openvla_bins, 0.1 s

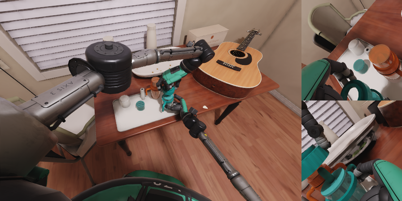R 92 3 670, -84 -22 49, 49 -70 52, 50, tips 16 14 124, 24 79 125, 7 80 125, -10 43 56, -22 42 51. L 89 -63 587, 3 61 79, 100 -4 -1, 52, tips 15 -13 124, 25 -80 125, 5 -81 125, -10 -42 56, -22 -42 51. Base. Head 12 48. Camera 1331, -2 -61 -80

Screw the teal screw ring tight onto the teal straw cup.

128 128 128 128 128 128 94 128 128 128 128 128 128 128 128 128 128 128 128 128 128 128 129 130 131 128 128 128 99 128 128 128 128 128 128 128 128 128 128 128 128 128 128 128 128 128 128 128 128
